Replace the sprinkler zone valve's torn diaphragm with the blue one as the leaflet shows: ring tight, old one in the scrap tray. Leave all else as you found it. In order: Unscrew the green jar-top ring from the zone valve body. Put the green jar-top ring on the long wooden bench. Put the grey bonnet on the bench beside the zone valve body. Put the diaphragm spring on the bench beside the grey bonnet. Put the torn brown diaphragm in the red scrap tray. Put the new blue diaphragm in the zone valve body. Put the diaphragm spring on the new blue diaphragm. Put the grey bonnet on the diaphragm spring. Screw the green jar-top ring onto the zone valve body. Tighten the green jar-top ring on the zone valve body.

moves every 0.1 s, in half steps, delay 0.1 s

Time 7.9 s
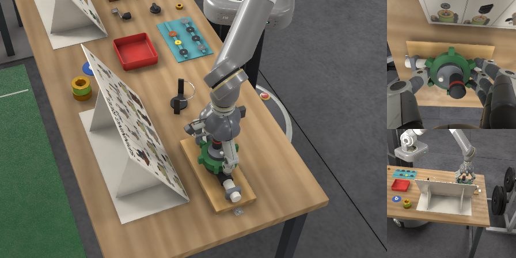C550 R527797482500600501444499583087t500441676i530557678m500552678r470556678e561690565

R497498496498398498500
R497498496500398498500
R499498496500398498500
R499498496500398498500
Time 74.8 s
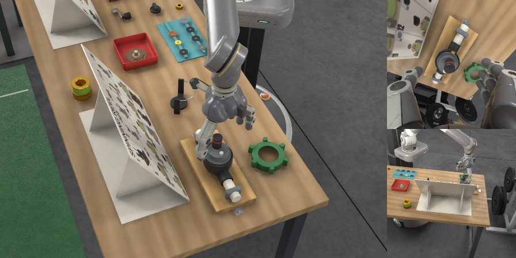C550 R533782482503600502565497576129t500422676i530574678m500574678r470574678e524684575

R587542485497480505500t500502500m500499500r500499500
R586548505496480503500t500501502i500496501m500497501r500497501
R583546524498480502500t500499500i500498500m500498500r500497500
R575544541498480500500t500502500r500498500
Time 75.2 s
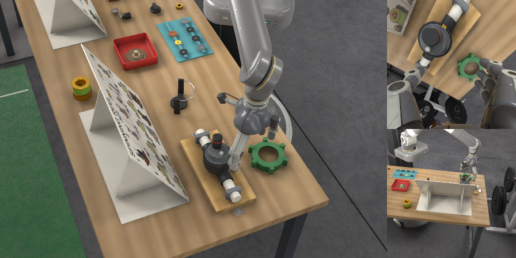C550 R552792483500600501553499585123t500424677i530570678m500571679r470571678e531686570

R566542550498482500500t500511501i500495501m500495501r500495501
R550538547498488500500t500502500i500499500m500499500r500499500
R536536535500490500500t500507500i500496500m500496500r500496500
R519530521t500497498i500503499m500502499r500502499
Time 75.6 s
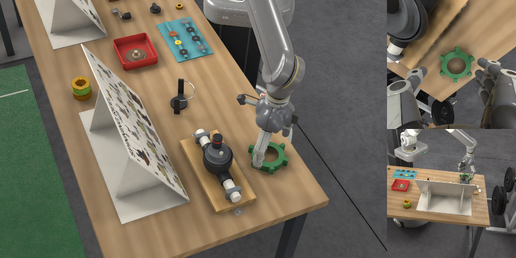C550 R563800492499600500543501590115t500430677i530568679m500568679r470568679e534684572

R510522511t500498499
R503512504
hold
hold
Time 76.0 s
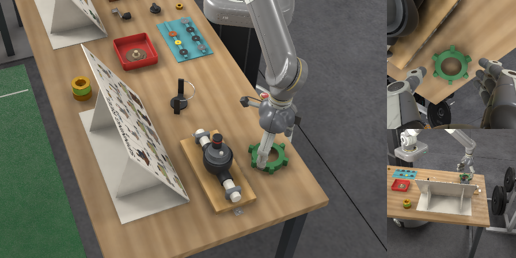C550 R565803493500600500543500590118t500428676i530570678m500570678r470570678e534684571

hold
hold
R503514504
R503526508
R503538506
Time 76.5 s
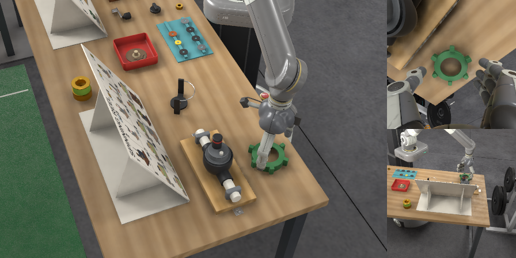C550 R565806494500600500543500590119t500428676i530570678m500570678r470570678e534685571

R502542502
R500534500
R498520500
R498510502
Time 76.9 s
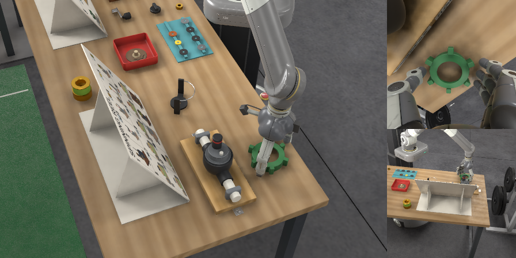C550 R565813494500600500543500590119t500428676i530571678m500570678r470570678e534688568

R500504500
hold
hold
Rt500505500i500495500m500495500r500495500
Rt500513500i500487500m500488500r500487500
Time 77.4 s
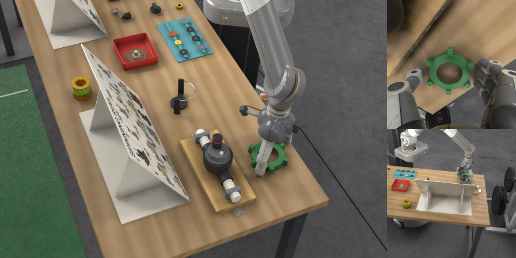C550 R565813494500600500543500590117t500429676i530570678m500569678r470569678e534688568

Ri500487500m500488500
Ri500487500m500488500r500487500
Rt500496500i500487500m500488500r500487500
Rt500491499i500500501m500488500r500500501
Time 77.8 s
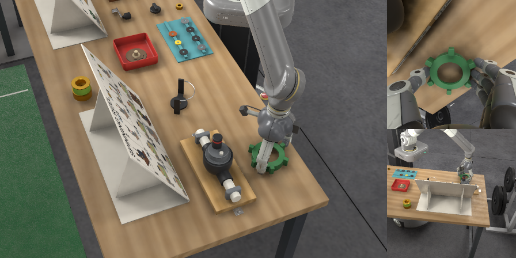C550 R565813494500600500543500590094t500436676i530556678m500554678r470556678e534688568

Ri500502500m500488500r500502500
Rt500507500i500498500m500499500r500498500
Rt500519500i500490499m500497499r500490499
Rt500529499i500484499m500492499r500484499
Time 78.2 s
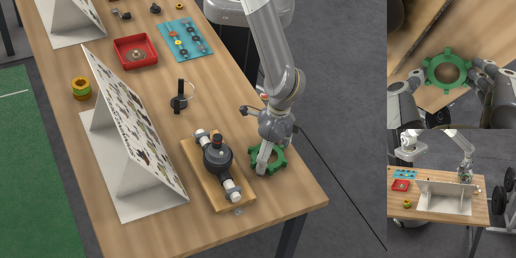C550 R565813494500600500543500590090t500435676i530553678m500548678r470553678e534688568

R500500500t500528499i500485499m500486499r500484499
R500488500t500528498i500482498m500483498r500482498
R500470500
R500448502t500528498
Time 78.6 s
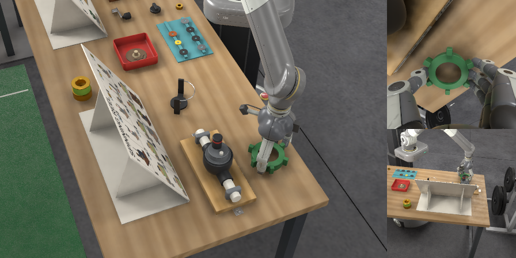C550 R565809494500600500543500590087t500437675i530552678m500547678r470552678e534686569

R500430500i500483499r500483499
R500412500
R498404500
R485404496502504500500
